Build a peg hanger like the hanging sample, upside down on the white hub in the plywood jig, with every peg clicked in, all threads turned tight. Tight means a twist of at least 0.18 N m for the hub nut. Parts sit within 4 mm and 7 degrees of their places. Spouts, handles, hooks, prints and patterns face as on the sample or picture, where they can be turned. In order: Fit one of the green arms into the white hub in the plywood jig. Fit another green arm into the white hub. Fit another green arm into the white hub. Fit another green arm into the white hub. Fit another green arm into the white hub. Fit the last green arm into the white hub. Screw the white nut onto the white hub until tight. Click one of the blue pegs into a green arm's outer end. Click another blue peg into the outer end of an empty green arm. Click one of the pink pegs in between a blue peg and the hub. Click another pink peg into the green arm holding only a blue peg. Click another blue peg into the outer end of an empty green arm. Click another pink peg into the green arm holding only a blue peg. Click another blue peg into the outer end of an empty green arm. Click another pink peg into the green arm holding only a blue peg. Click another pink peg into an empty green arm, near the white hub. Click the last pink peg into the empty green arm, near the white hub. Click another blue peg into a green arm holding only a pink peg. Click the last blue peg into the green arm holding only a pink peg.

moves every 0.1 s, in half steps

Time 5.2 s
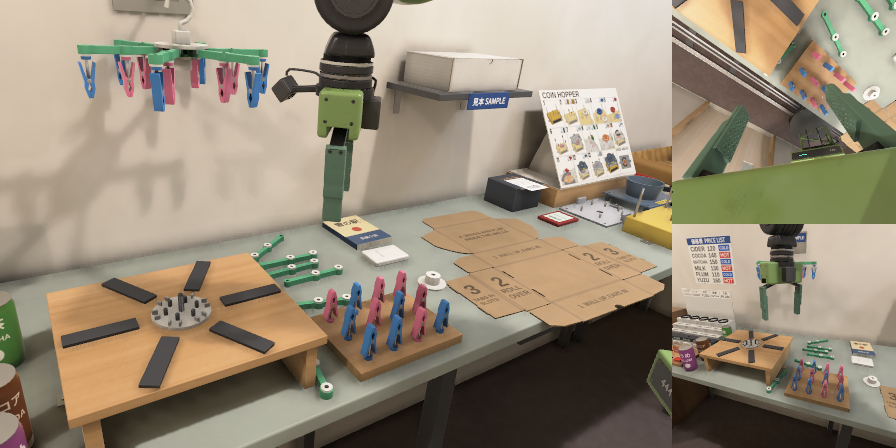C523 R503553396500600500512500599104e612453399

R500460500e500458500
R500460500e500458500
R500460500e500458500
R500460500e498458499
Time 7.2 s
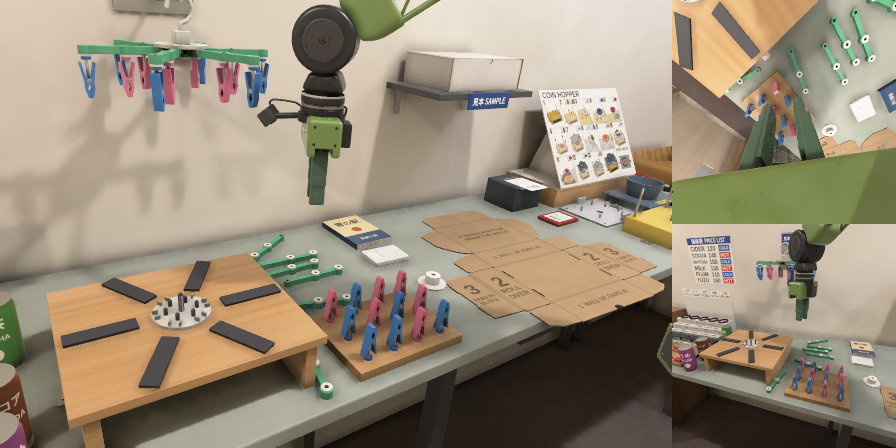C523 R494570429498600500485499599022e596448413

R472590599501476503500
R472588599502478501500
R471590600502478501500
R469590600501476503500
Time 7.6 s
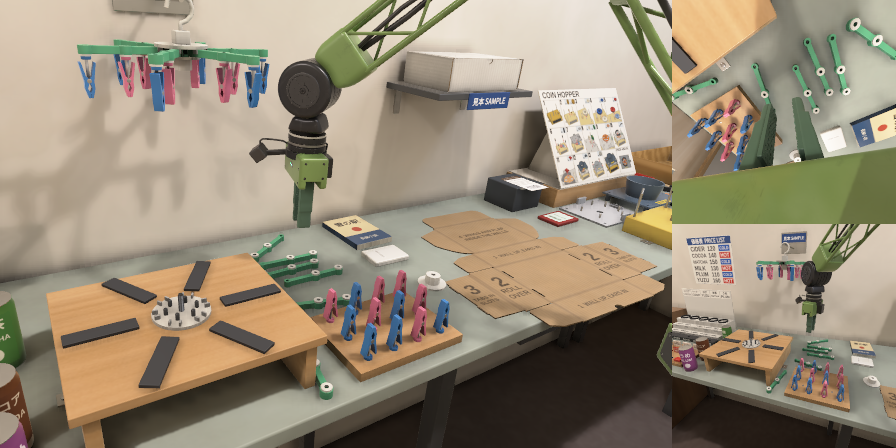C523 R488590450497600500468499595022e584458426

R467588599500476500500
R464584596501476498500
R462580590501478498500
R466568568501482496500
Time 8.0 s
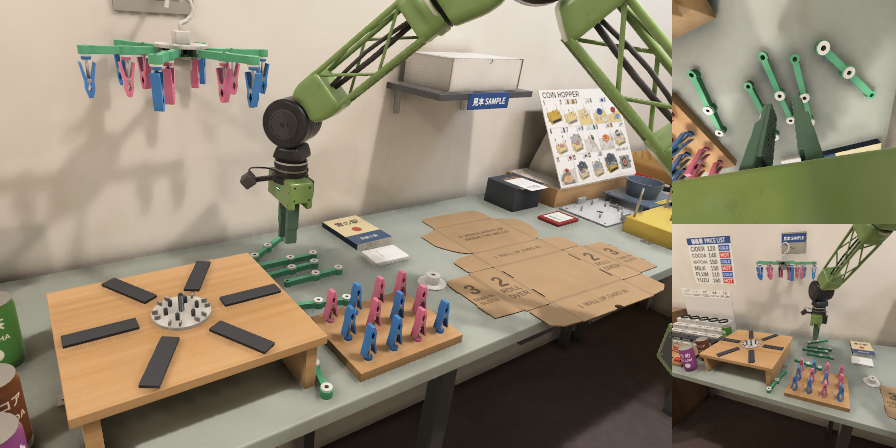C523 R481608470499600499452500588022e571473440

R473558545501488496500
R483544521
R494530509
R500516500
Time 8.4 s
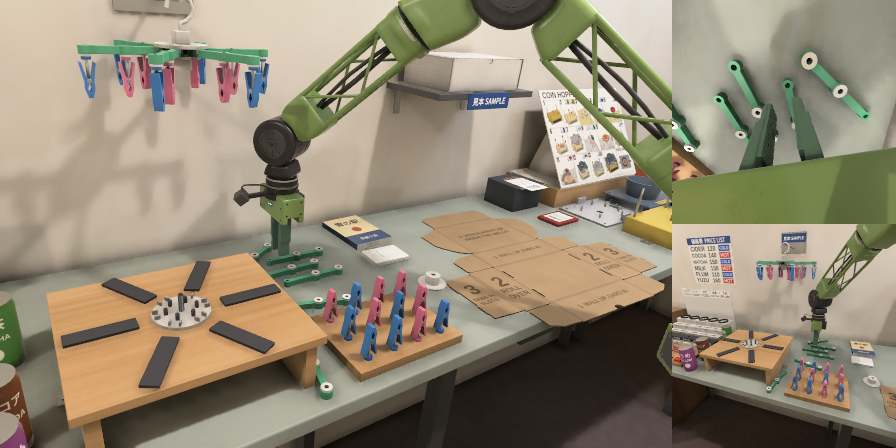C523 R478616475500600500449500586022e564482445

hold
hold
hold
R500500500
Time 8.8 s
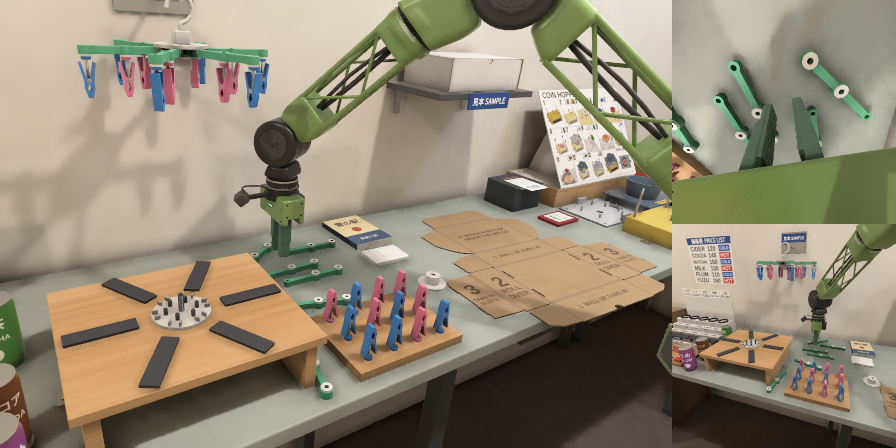C523 R478616475500600500449500586022e564482445

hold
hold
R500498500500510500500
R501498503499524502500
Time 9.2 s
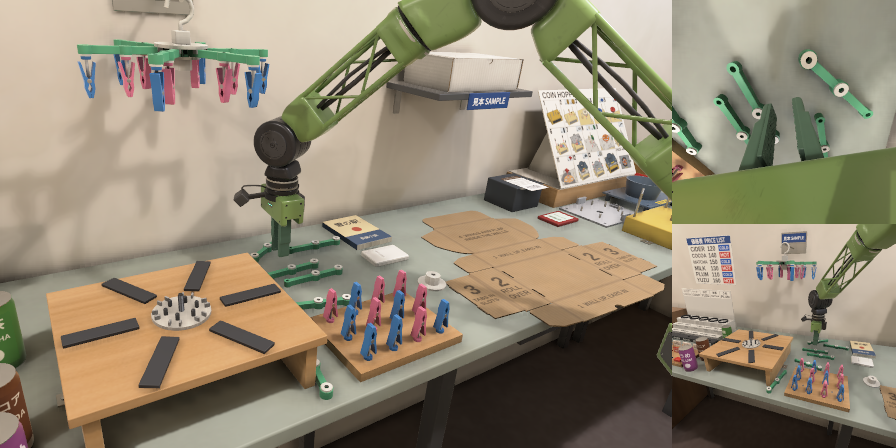C523 R478616475500600500454500589022e564482445

R502496505499546504500
R504494510499566504500
R504492510500576506500
R504492510500580506500
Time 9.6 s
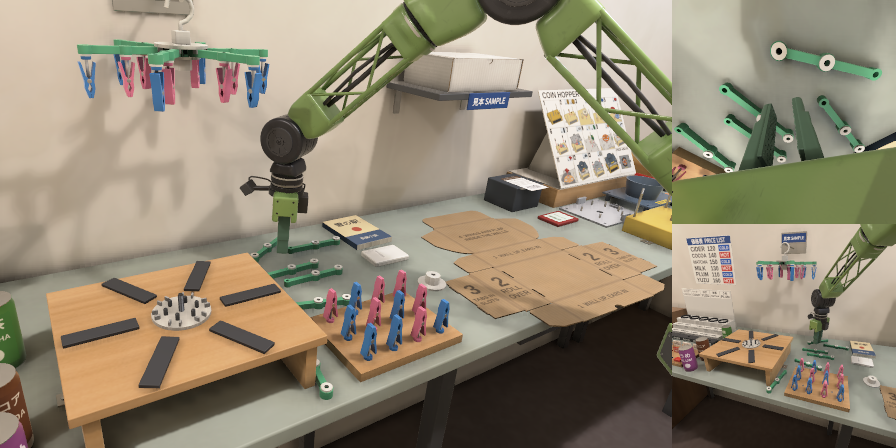C523 R479615477496600500501500600022e566480446

R504492510500578506500
R504496512502576505500
R504494512502574505500
R504494512502574505500
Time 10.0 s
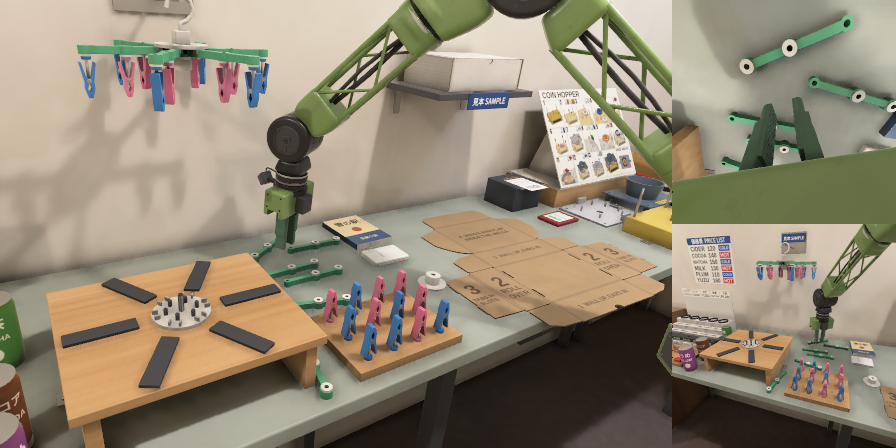C523 R480614479493600505555500584022e568478445

R506494513503572503500
R506494511505572504500
R506494511505572504500
R506496511506570502500
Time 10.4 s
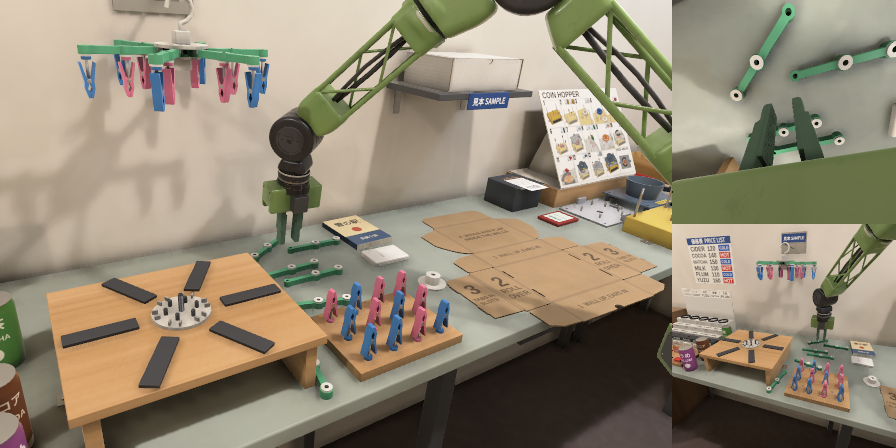C523 R481612482494599511590500544022e569477444

R506496513506570502500
R508496512506570502500
R510496513506570500500
R508498512504572500500
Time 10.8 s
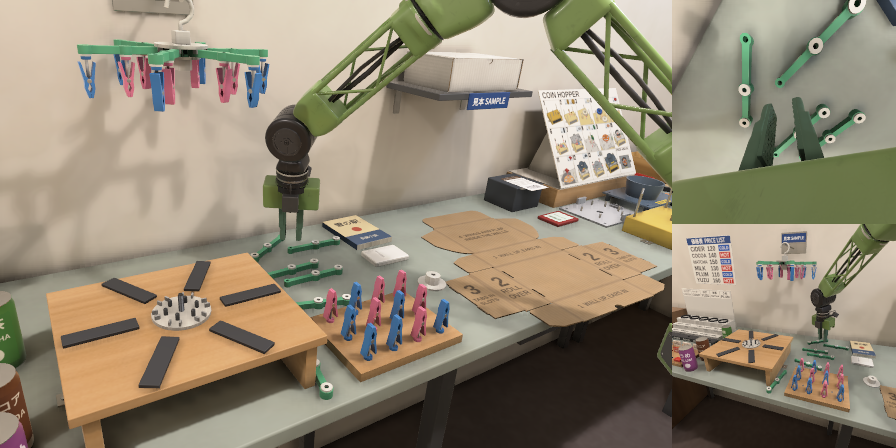C523 R483612484501599517600500493022e568478444

R511498511505578498500
R513496511507580498500
R511500511508582497500
R511502511506586496500
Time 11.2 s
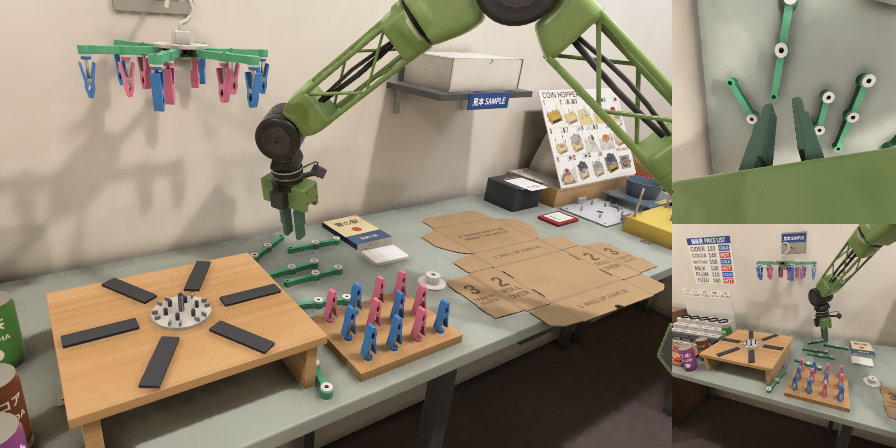C523 R485611487514598517578500437022e566481445

R510508508504576495500
R507512505503558497500
R504520501501536498500
R502526501501516498500
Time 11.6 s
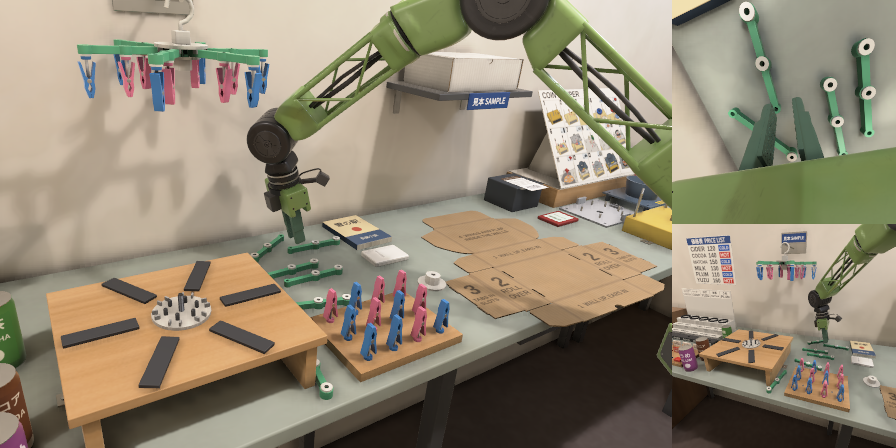C523 R487615488521597512549500413022e562486448

R500520500
hold
hold
R508500512
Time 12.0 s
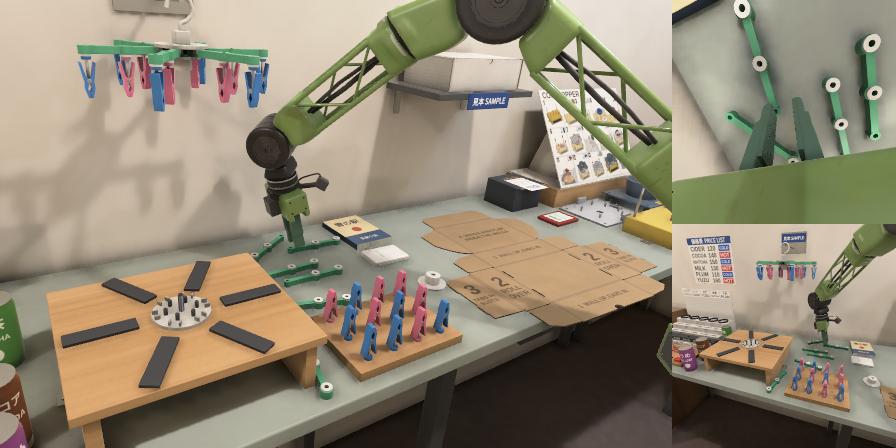C523 R487616488521597512549500413022e561487448

R518504526500498500500
R523512535500496500500
R521522534
R513528522
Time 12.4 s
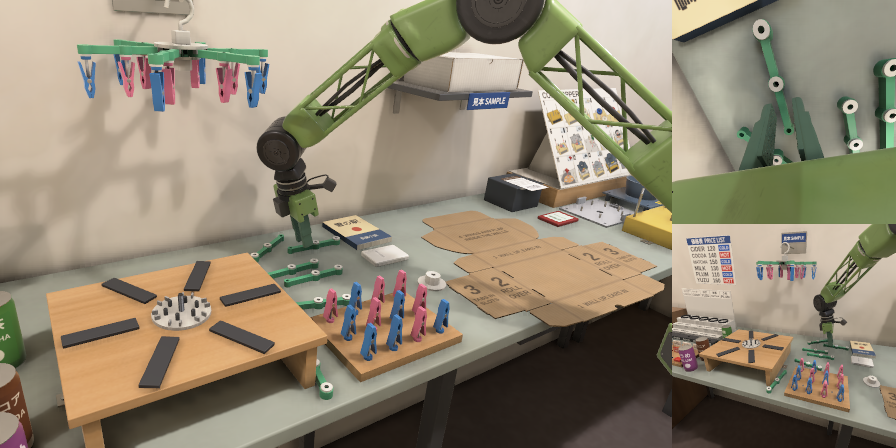C523 R491620495521597512550500414022e563487452

R503528508
R500518500
hold
hold
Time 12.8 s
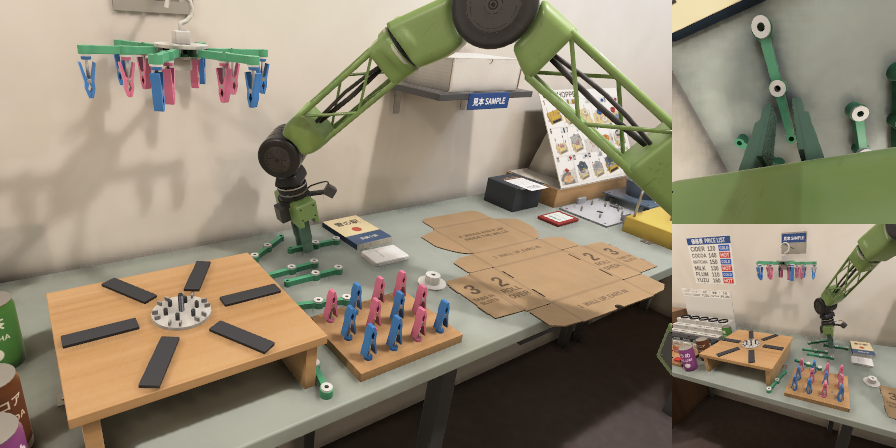C523 R491623495521597513551500414022e562489453

R500500500499500502478
hold
hold
hold
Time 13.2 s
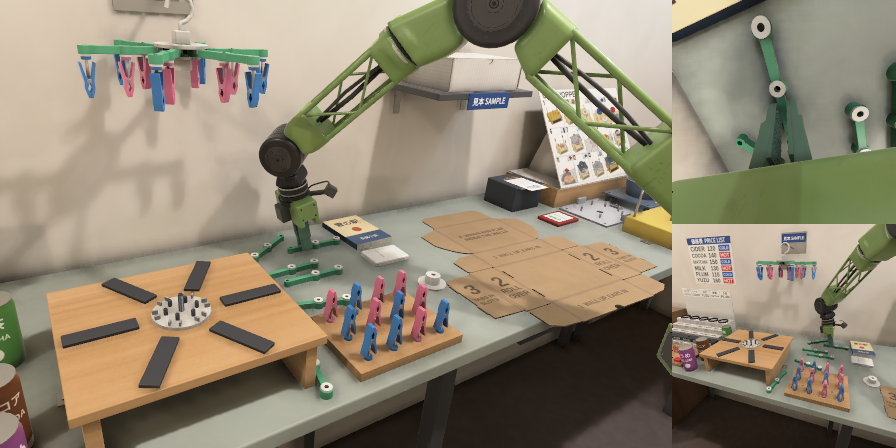C523 R491623495521597512551500414009e562489453

hold
hold
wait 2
R501488498500498500500
R500472496501494498500
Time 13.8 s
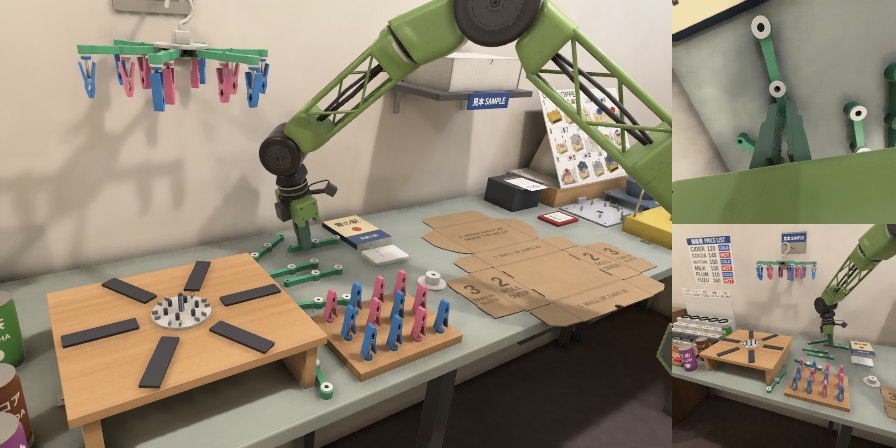C523 R491621495520597513552500414009e562489453

R495456479501478498500
R489450457503458497500
R483448429507434498500
R479452412507414498500
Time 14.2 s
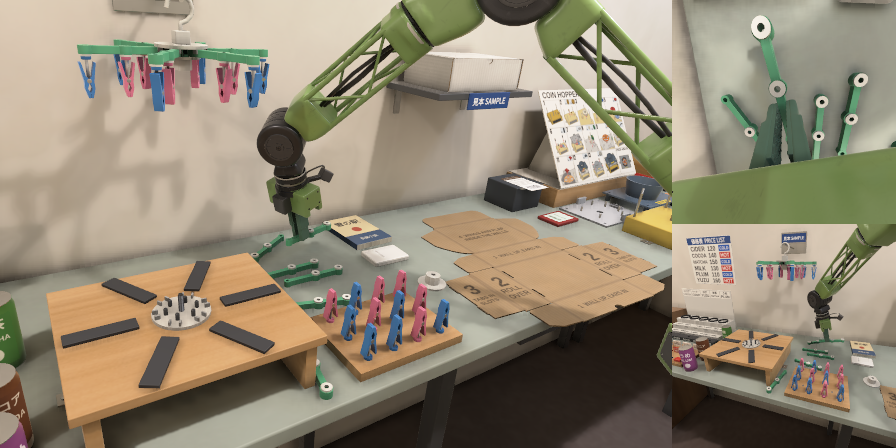C523 R488611484515596523580502440009e565481443

R474456404509406499500
R471460400509404499500
R468462395508404501500
R467460392506406502500
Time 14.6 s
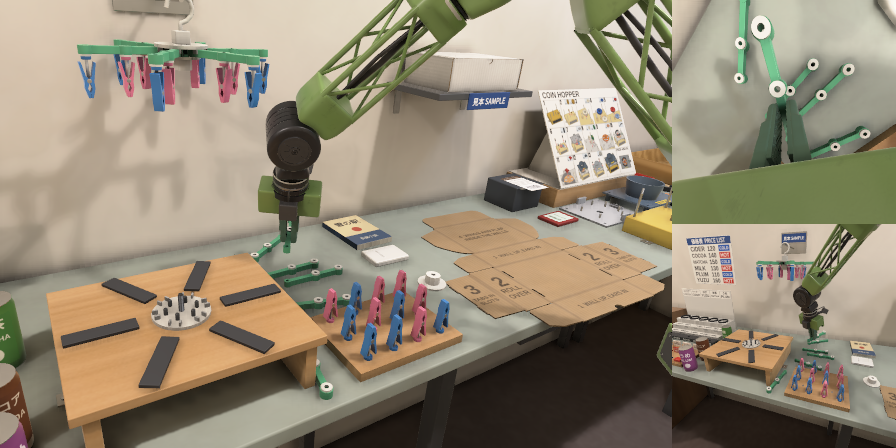C523 R482602462494594533600503508009e571469426

R461458386505408504500
R455460381503412503500
R441460382499426502500
R428464390498442499500
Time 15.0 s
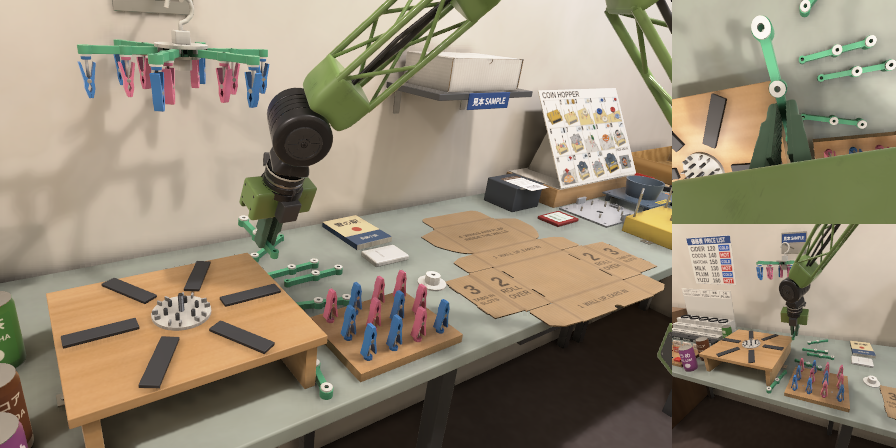C523 R471593437475594525578504563009e577462413

R416472396496456494500
R411476400497464492500
R404482406495470491500
R405488409495474491500
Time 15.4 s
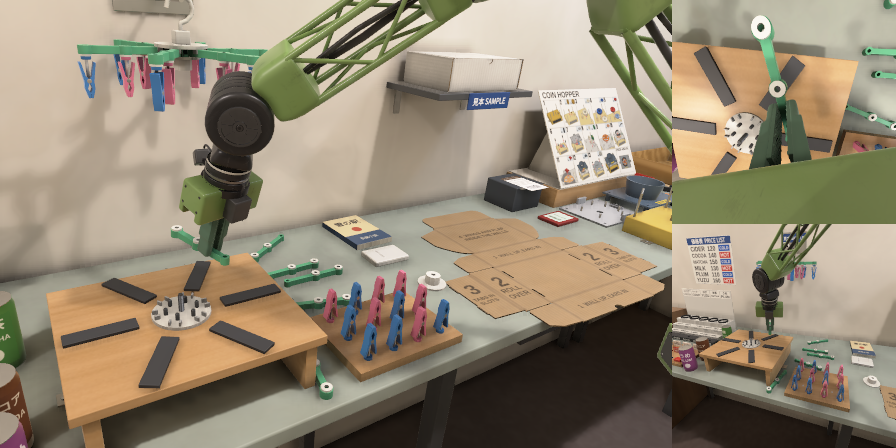C523 R451588416476596516559502581009e569469404

R412496418497476490500
R425504429498480493500
R448518452500486496500
R471530471499492497500
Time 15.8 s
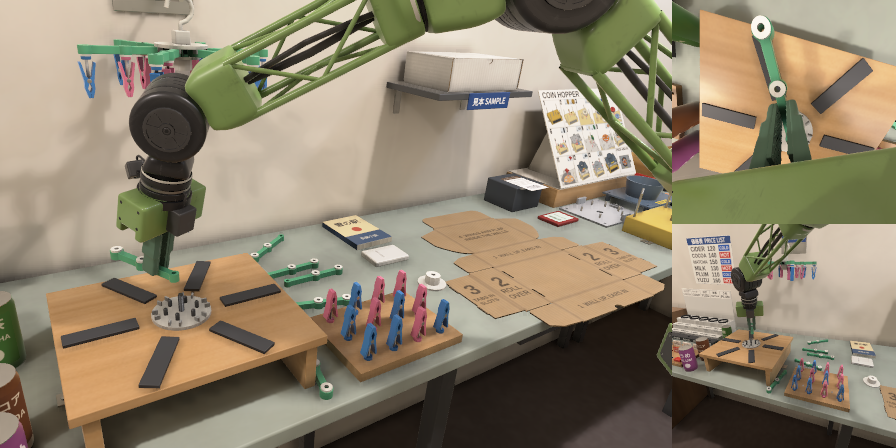C523 R437591402479597512548499588009e557482398

R487530489
R495526496
R500514500
hold
